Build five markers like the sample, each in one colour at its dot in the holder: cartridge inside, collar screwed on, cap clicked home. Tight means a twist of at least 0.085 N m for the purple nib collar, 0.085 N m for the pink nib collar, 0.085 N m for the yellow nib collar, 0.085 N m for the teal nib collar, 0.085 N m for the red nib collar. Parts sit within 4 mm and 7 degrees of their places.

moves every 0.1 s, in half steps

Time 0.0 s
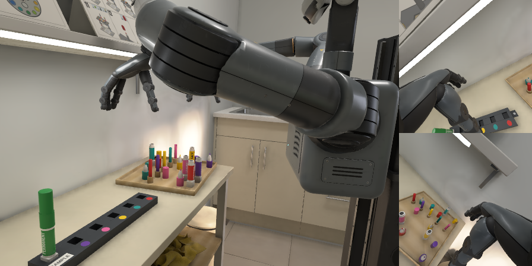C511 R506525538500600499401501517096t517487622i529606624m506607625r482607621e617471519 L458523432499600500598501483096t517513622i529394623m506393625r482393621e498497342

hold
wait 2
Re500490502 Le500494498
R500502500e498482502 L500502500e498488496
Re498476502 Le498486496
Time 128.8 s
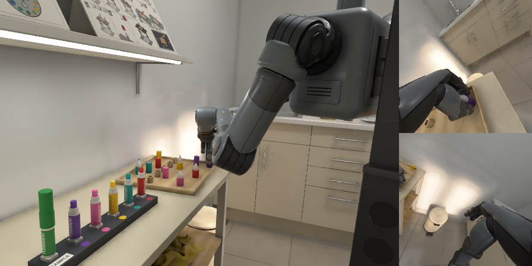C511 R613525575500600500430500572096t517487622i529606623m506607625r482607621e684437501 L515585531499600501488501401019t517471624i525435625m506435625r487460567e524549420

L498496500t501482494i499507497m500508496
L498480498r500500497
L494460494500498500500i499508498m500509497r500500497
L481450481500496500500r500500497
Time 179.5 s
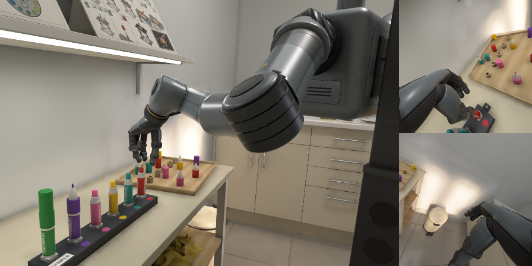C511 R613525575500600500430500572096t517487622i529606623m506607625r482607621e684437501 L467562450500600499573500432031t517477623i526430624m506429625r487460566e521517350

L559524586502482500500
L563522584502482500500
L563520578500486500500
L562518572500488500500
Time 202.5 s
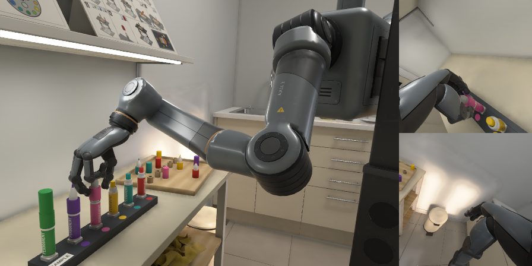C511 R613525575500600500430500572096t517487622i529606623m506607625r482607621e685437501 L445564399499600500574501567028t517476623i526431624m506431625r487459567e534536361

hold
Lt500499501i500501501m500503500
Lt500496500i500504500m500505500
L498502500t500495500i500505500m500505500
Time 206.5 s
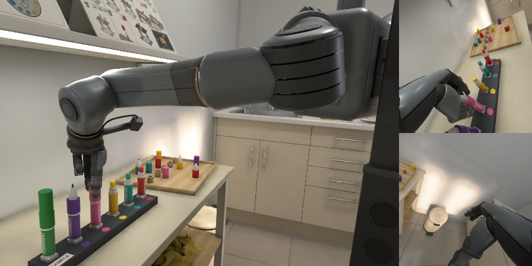C511 R613525575500600500430500572096t517487622i529606623m506607625r482607621e684437501 L445565399500600499548499412027t517475623i525432624m506430625r487459559e533502338

L500500504500402502500r500501506e566570508
L498498504500400502500i500499500r500501505
L498498504500398502500r500501504
L500500504500396504500
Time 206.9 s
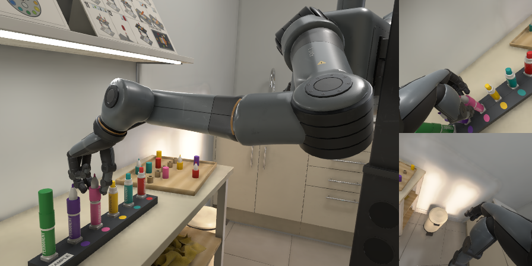C511 R613525575500600500430500572096t517487622i529606623m506607625r482607621e684437501 L445564399501600500595499469028t517475623i526431624m506430625r487460565e544517342

L500502504498394502500r500500501
L498500502498394500500
L498500502498400500500
L498500502496416500500e448540557
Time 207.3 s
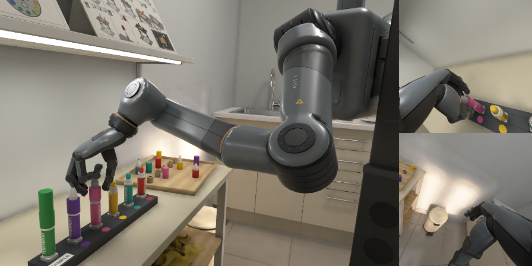C511 R613525575500600500430500572096t517487622i529606623m506607625r482607621e685437501 L445564399500600501589500545029t517476623i526431624m506430625r487460566e539533356

L500500502496438500500
L500500500498470500500
hold
hold
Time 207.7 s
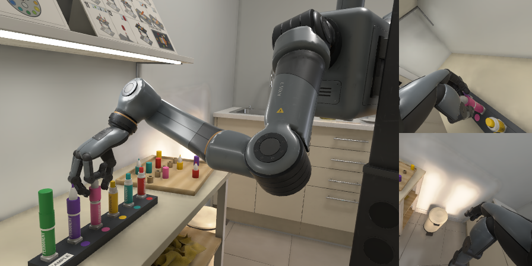C511 R613525575500600500430500572096t517487622i529606623m506607625r482607621e685437501 L445564399499600500573500568029t517476623i526431624m506430625r487460566e534537361

hold
L500500500498500500500t500495500i500504500m500506499
hold
L502500500i500504500m500505500
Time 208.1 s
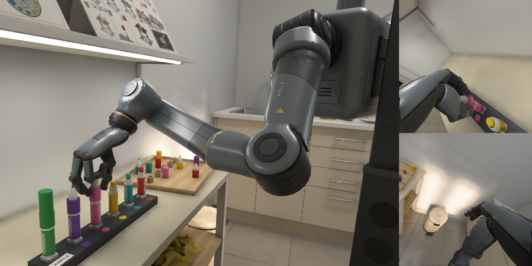C511 R613525575500600500430500572096t517487622i529606623m506607625r482607621e685437501 L445564399500600499573501568024t517473623i525433624m506433624r487460566e533537361

Lt500497500i500504500m500503500
Lt501495499i500501500m500502499
L500500500500506500500t501491497i500503499m500503498r500500497
L500502500500532500500t501490497m500504498e516478469
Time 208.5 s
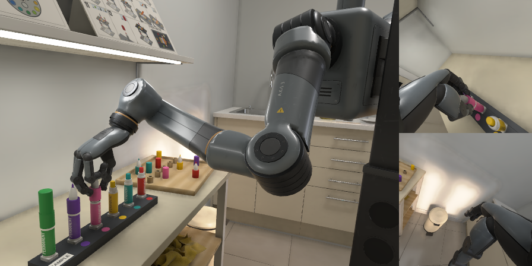C511 R613525575500600500430500572096t517487622i529606623m506607625r482607621e685437501 L445564399500600499575501567018t517470623i525435624m506435624r487460566e534536361

L500500500500562500500t501490497i500504498m500505498r500500497
L502500498500586498500t501490497i500505498r500500497
L502500498502600498500t501488497i500506499m500506498r500500497
L500500500502606500500t501487496i499507498m500507497r500500497e534424436
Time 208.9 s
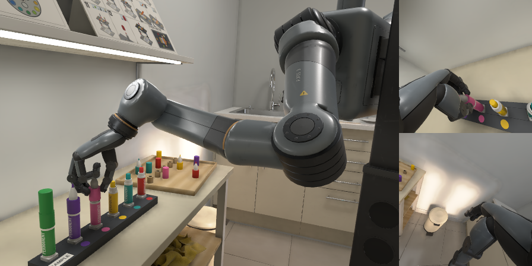C511 R613525575500600500430500572096t517487622i529606623m506607625r482607621e685437501 L445565399501600499599500513017t517469623i525435624m506436624r487460561e542526349

L500500500502606500500t500486495r500500497
L500500500502602500500t500485496i499508498m500508498
L500500498502600500500r500499498
L500500498502596500500
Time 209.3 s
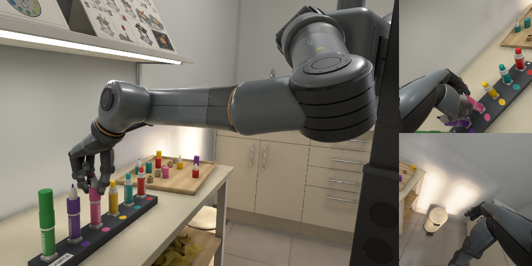C511 R613525575500600500430500572096t517487622i529606623m506607625r482607621e685437501 L445565399500600498580499440016t516469623i525436624m506436624r487460558e540506338

L498502498502592498500e448460501
L498502500502596498500t502484495m500508497r500499499
L500500500502602498500
L498500500502606498500
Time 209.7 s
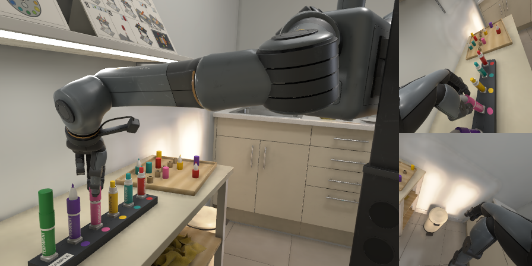C511 R613525575500600500430500572096t517487622i529606623m506607625r482607621e685437501 L445565399499600499520499402016t517469623i525436624m506437624r487458557e528502340

L498500500502608498500
L500500500500600498500
L500500500500586498500
L498500500500558498500e450490533
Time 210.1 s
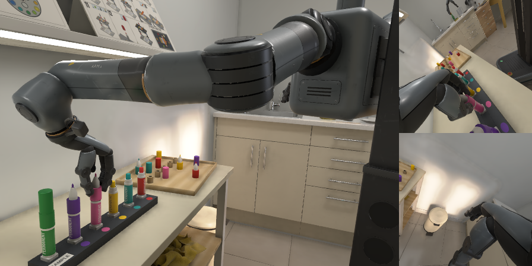C511 R613525575500600500430500572096t517487622i529606623m506607625r482607621e685437501 L445565399499600500450499414016t517469623i525436624m506437624r487458557e511503350

L498500500500526498500
hold
hold
hold
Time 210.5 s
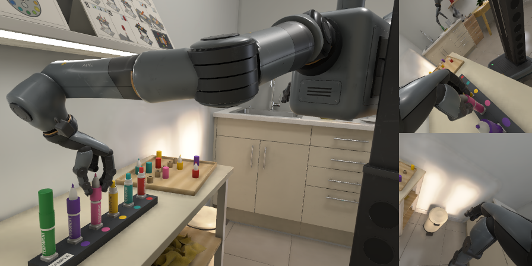C511 R613525575500600500430500572096t517487622i529606623m506607625r482607621e685437501 L445565399499600500440500420016t517469623i525436624m506437624r487458557e508502352

L500500500
Lt500492498i500504499m500504499
L500498500t501500500i500501500m500501500
L502496500500484500500t500501500i500499500m500499500
L502498500500452500500t500501500i500498500m500498500
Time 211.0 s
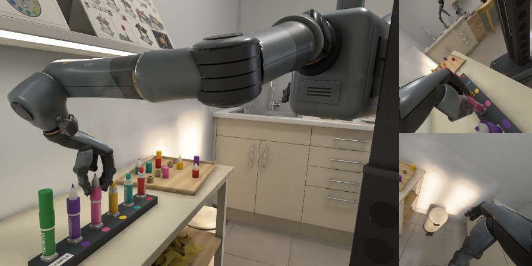C511 R613525575500600500430500572096t517487622i529606623m506607625r482607621e685437501 L445565399500600500448500414019t517471623i525435624m506435625r487458557e509502351

L502500500498424502500t500501500i500497500m500498500
L502500500498406502500t500502500i500497500m500497500
L500498500500396502500t500503500i500497500
L500500500502394502500t500503500i500499500m500498500r500500502
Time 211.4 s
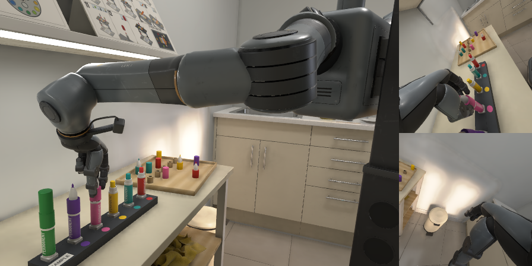C511 R613525575500600500430500572096t517487622i529606623m506607625r482607621e685437501 L445565399500600498517499402025t517474623i525431624m506432625r487458557e524502342

L500500500500398502500m500498500r500501505e576500471
L500500502500402502500t500502500i500499500r500502506e575542491
L500500504502402502500i500499500r500501506e568566506
L500498504502402502500r500500505
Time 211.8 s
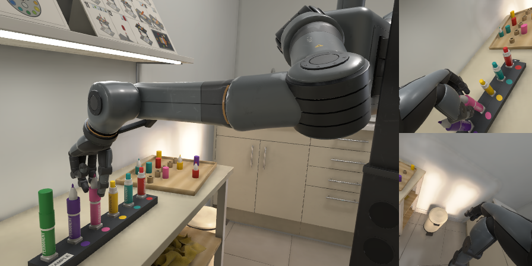C511 R613525575500600500430500572096t517487622i529606623m506607625r482607621e684436501 L445565399501600499580499440028t517476623i526431624m506431625r487460564e540508339

L500498504500398502500r500500503
L498500502498396502500
L496500502498394502500r500500501
L498500502498394502500
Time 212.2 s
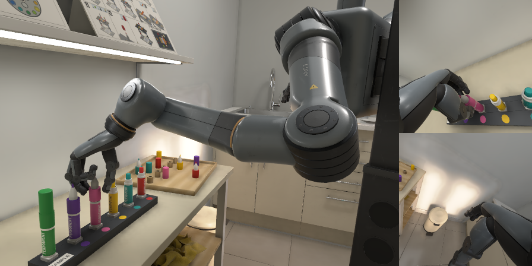C511 R613525575500600500430500572096t517487622i529606623m506607625r482607621e684436501 L445564399500600500599500514029t517476623i526430624m506430625r487460566e544525347

L498500504498398502500
L498500502498412500500e446546559
L500500502496432500500
L500500500496464500500
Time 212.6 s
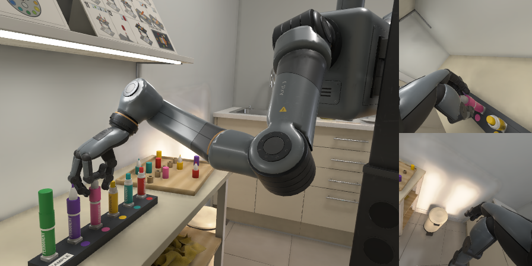C511 R613525575500600500430500572096t517487622i529606623m506607625r482607621e685437501 L445564400499600500575501566029t517476623i526430624m506430625r487460567e535536360

hold
hold
hold
L500502500t500496500i500503500m500504500
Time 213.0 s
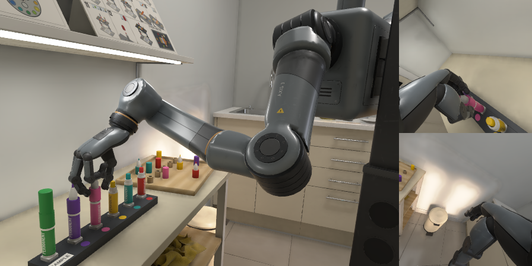C511 R613525575500600500430500572096t517487622i529606623m506607625r482607621e685437501 L445564399499600499574501568029t517476623i526431624m506431625r487460567e534537361

L500504500500500498500t500495500i500504500m500505500
Li500504500m500505500
Lt500496500i500504500m500504500
Lt500498499i500501500m500502499
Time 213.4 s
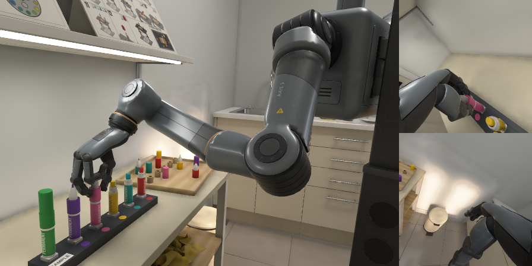C511 R613525575500600500430500572096t517487622i529606623m506607625r482607621e685437501 L445565399500600499573500568020t517472624i525435625m506435625r487460567e533537362

L500500500500506500500t501491498i500503499m500504498r500500498
L500500500500532500500t502484495i500506498m500507497r500500497e518478467
L500500500500562500500t502483495i499507498m500508497
L502500498502586500500t501484495i499508498m500509497r500500497
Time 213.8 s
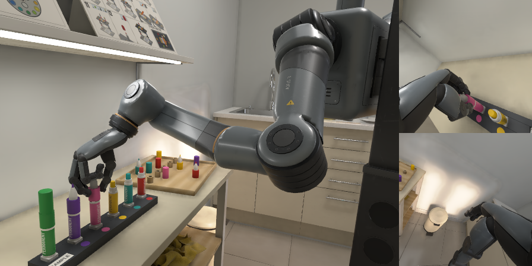C511 R613525575500600500430500572096t517487622i529606623m506607625r482607621e685437501 L445565400500600499591500541016t518469623i525435624m506436624r487460564e537533356

L502498498502600500500r500500497
L502498500502608500500r500500497e534422434
L500500500502608500500r500500497
L500500500502602500500
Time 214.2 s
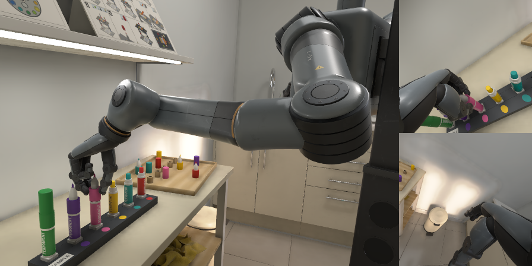C511 R613525575500600500430500572096t517487622i529606623m506607625r482607621e685437501 L445565399500600498593499463016t518469623i525436624m506437624r487459560e543517342

L500500498502598500500r500499497
L500500498502594500500
L500500498502592500500
L498500500502596498500r500499499
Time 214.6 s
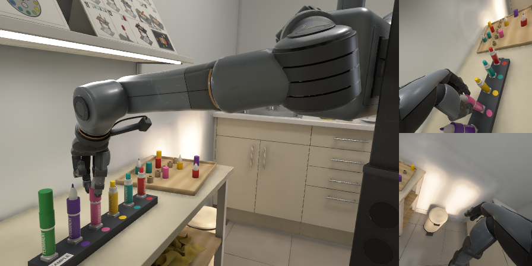C511 R613525575500600500430500572096t517487622i529606623m506607625r482607621e685437501 L445565399499600498547499412016t518469623i525436624m506437624r487458558e535501338

L498500502502602498500
L500500502502606498500
L500500500502608498500
L498500500500598498500
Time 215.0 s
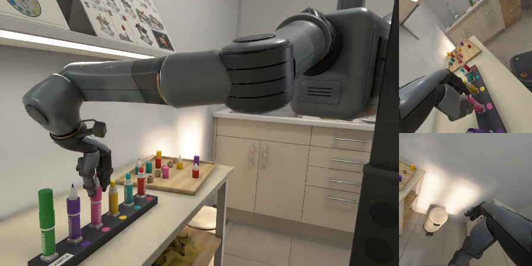C511 R613525575500600500430500572096t517487622i529606623m506607625r482607621e685437501 L445565399499600500480499402016t518469623i525436624m506437624r486458557e519503345

L498500500500584498500
L500498500500558498500
L500498498500528498500
Lt499485496r500499499
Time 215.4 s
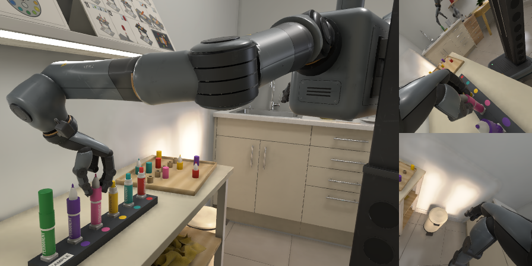C511 R613525575500600500430500572096t517487622i529606623m506607625r482607621e685437501 L445565399500600500440500420016t518469623i525436624m506437624r486458557e509503352

hold
hold
hold
L500498502t500489497i500505499m500506498
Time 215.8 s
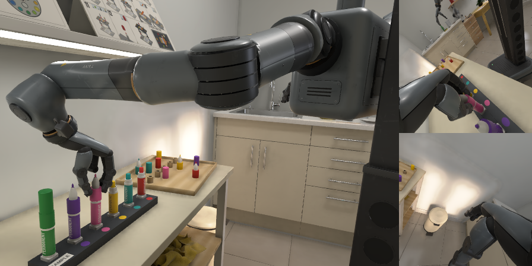C511 R613525575500600500430500572096t517487622i529606623m506607625r482607621e685437501 L445565399500600500440500420016t516469623i525436624m506437624r486457556e508503352

L500496502500496500500t500496499i500502499m500502499
L502498500500468502500t500501500i500499500m500499500
L502500500500438502500t500501500i500499500m500499500
L502500498500414500500t500502500i500498500m500499500e565496456
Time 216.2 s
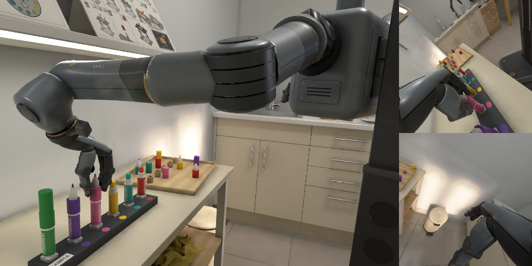C511 R613525575500600500430500572096t517487622i529606623m506607625r482607621e685437501 L445565399499600499469499405020t516472623i525435624m506434625r486457556e514503348

L502498500500400500500t500502500i500498500m500498500
L500498500500396500500t500503500i500496500m500496500
L500500500500394502500t500503500i500498500r500501501
L500502502500398502500r500501505e581526479
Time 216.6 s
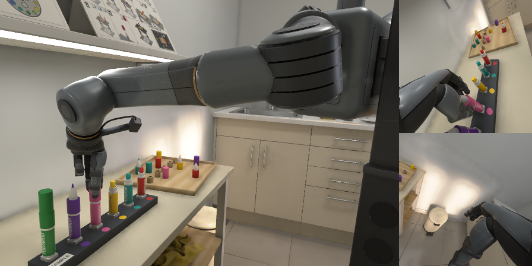C511 R613525575500600500430500572096t517487622i529606623m506607625r482607621e684436501 L445565399500600498545499411027t516475623i526431624m506431625r486457557e530500339

L502500502500404502500t501502500i500499500r500501505e574564499
L500498504500402502500r500501505
L498498504500400502500r500501505e544576527
L498500504500398502500r500501505
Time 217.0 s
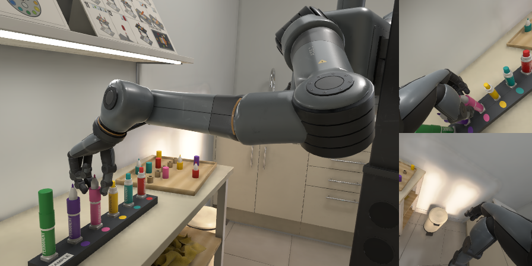C511 R613525575500600500430500572096t517487622i529606623m506607625r482607621e684437501 L445565399501600500594499465029t517476623i526430624m506431625r487459564e543514341

L498502502498396502500r500501504
L498500502498394502500
L498500502498394502500
L500500502498404500500e448550559
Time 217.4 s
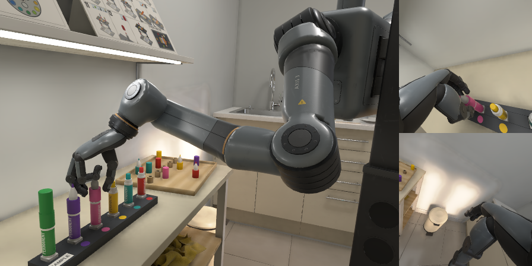C511 R613525575500600500430500572096t517487622i529606623m506607625r482607621e684436501 L445565399500600501591500541029t517476623i526430624m506431625r487460567e541532354

L500500502496420500500e445530549
L500500500496448500500
L500500500498478498500
hold
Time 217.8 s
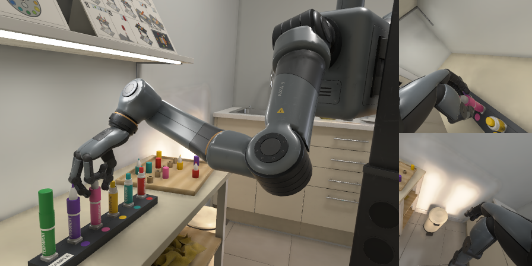C511 R613525575500600500430500572096t517487622i529606623m506607625r482607621e685436501 L445565399500600500573500568029t517476623i526430624m506431625r487460567e534537361

hold
hold
hold
L498502502t500496500i500503500m500505499
L498504502500500502500t500495500i500504500m500506499
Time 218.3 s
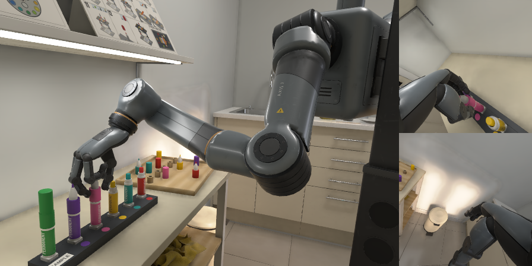C511 R613525575500600500430500572096t517487622i529606623m506607625r482607621e685436501 L445565399500600500574500568027t517475623i526431624m506432625r487460567e533537362

Li500504500
Lt500496500i500504500m500505500
Lt500501500i500504500m500499500
L500500498500506500500i500504500
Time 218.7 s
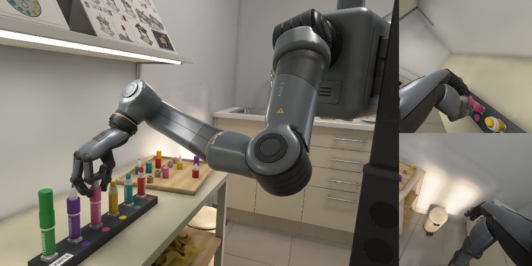C511 R613525575500600500430500572096t517487622i529606623m506607625r482607621e685436501 L445565399499600500574501568020t517472624i525436625m506436625r487460567e534537362

L500500500500530500500i500505500
L500500500500560500500t500494499i500502500m500503500e531464448
L502500498500582500500t501485496i500505498m500507498r500500498
L502498498500592500500t502476492i499509496m500512496r500500497
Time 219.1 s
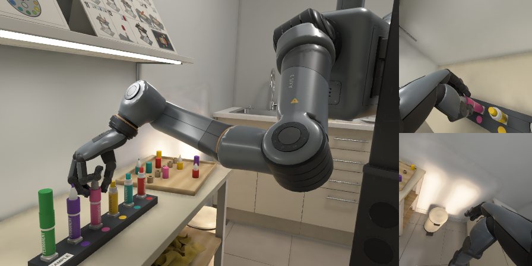C511 R613525575500600500430500572096t517487622i529606623m506607625r482607621e685437501 L445565399500600499594501534017t517471623i525439624m506436625r487460566e540530352

L502498500500596500500t503470488i499514494m500515493e532430440
L500500500502598500500t503470488m500516493r500500497
L500500500502600500500i499514495m500517492r500500497
L500498500502598500500i499513495r500500497
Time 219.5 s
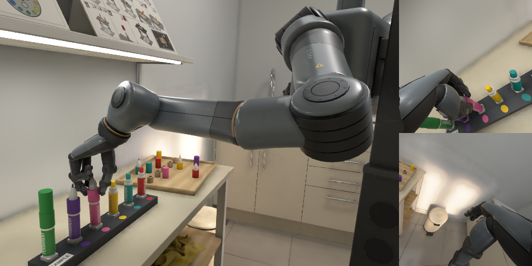C511 R613525575500600500430500572096t517487622i529606623m506607625r482607621e685437501 L445566399500600498592500461013t517468623i525441623m506436624r487460562e543513340

L500500498502594500500m500518492r500500497
L500500498502590498500e454440491
L498500500502582498500r500499497
L498498502502570500500
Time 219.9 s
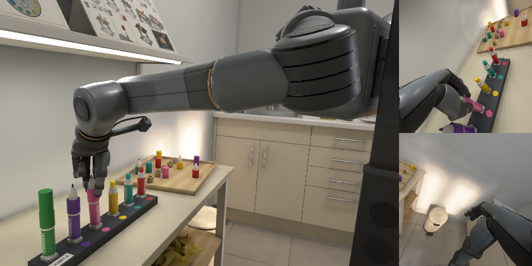C511 R613525575500600500430500572096t517487622i529606623m506607625r482607621e685437501 L445566399499600499549499413013t517468623i525442623m506436624r487459559e533500338

L500498500502546500500
Lr500499499
L500498500500504498500
hold
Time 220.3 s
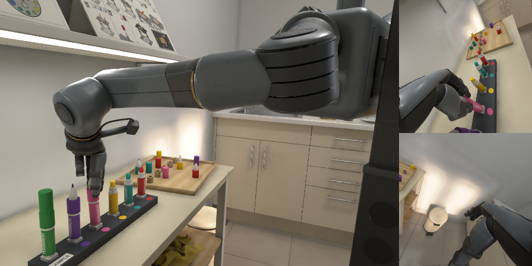C511 R613525575500600500430500572096t517487622i529606623m506607625r482607621e685437501 L445566399499600500530500405013t517468623i525442623m506436624r487458557e530501340

hold
L500498502t502475490i499510496m500515493r500499499
L500496500t501489497i500504499m500507498
Lt500501500i500499500m500499500r500501500
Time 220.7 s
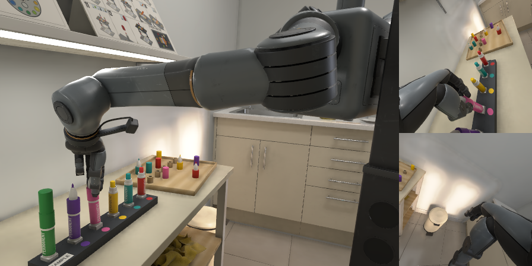C511 R613525575500600500430500572096t517487622i529606623m506607625r482607621e685437501 L445565399499600499530500405014t517469623i525441624m506435625r486457556e529501340

L500498500500496500500t500501500i500499500r500501501
L500500500500470500500t500501500i500499500m500498500
L500502500500442500500t500501500i500499500m500498500
L502500500500424502500t500504500i500495500m500496500e551520491
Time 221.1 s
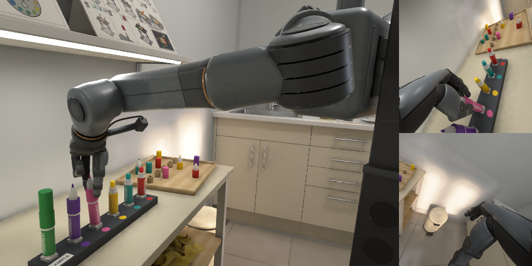C511 R613525575500600500430500572096t517487622i529606623m506607625r482607621e685437501 L445565399500600499556499417019t517471623i525439624m506432625r487458557e533500338

L502498502500414502500t500505500i501493500m500496499r500501504e554550501
L500498504500410502500i501493500r500501505
L498500504500408502500i500496501m500501500r500501505
L498500502500416502500m500501500r500501505
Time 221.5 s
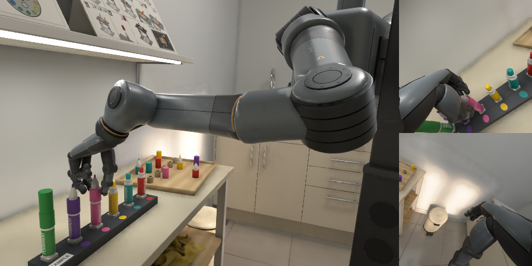C511 R613525575500600500430500572096t517487622i529606623m506607625r482607621e684437501 L445565399500600500596500471028t517476623i525431625m506430624r487459563e543513340

L500500502500430502500i500499500r500501504
L500500502498456502500i500499500r500500503
hold
L500500500500498500500
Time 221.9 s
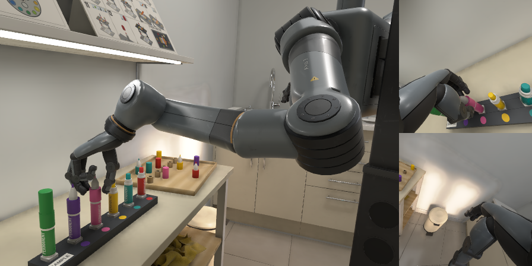C511 R613525575500600500430500572096t517487622i529606623m506607625r482607621e685437501 L445565400499600499600501497029t517476623i526430625m506430624r487460566e543521345

hold
Lt500499500i500502500m500501500
L502500500t500496500i500505500m500504500
L502502498
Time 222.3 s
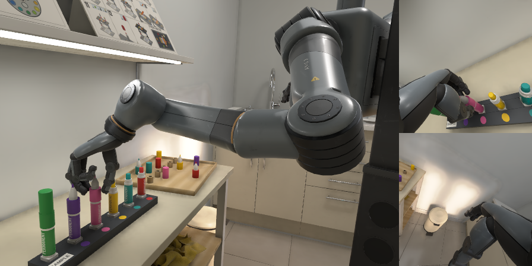C511 R613525575500600500430500572096t517487622i529606623m506607625r482607621e685437501 L445565400499600500600501497024t517474623i525433625m506433624r487460566e543521345

L502502498t500496500i500505500m500504500
Lt500497500i500505500m500504500
Lt500502500i500501500m500504500
L500500500500504500500t500501500i500501499m500499500
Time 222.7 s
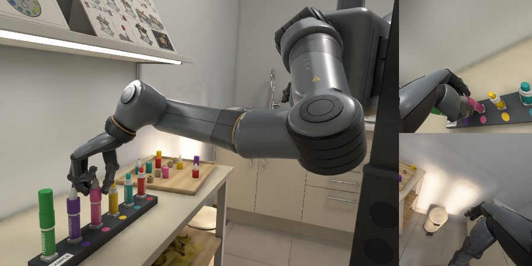C511 R613525575500600500430500572096t517487622i529606623m506607625r482607621e685437501 L445565399499600500600501496021t517474624i525436625m506436624r487460566e544521345

L500502500500532498500t501488497i500506498m500503498r500500499
L500502500500566498500t502477493i499511496m500508496r500500497
L500500498500580500500t503474491i499513496m500512495
L500500498502578502500t503473490i499515495m500513495r500500497
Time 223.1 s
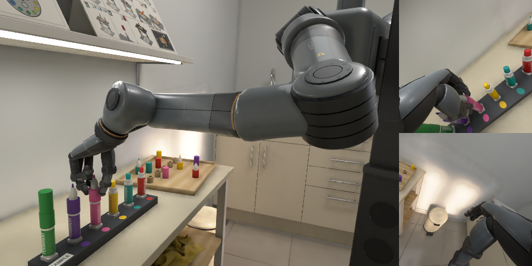C511 R613525575500600500430500572096t517487622i529606623m506607625r482607621e685437501 L445566399500600499587500451015t517469623i525438624m506436624r487460564e543511340

L500498500502550502500t503471488i499516494m500515493r500500497
L500498500502518500500m500515494
Lr500500497
L500498500500500500500
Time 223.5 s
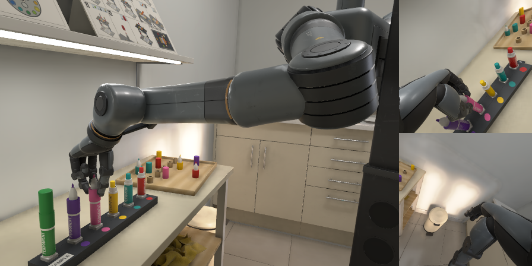C511 R613525575500600500430500572096t517487622i529606623m506607625r482607621e685437501 L445565399499600500579501438015t517469623i525439624m506436624r487459560e540505337

Lm500515493r500499497
hold
hold
Lr500499499
L500500498
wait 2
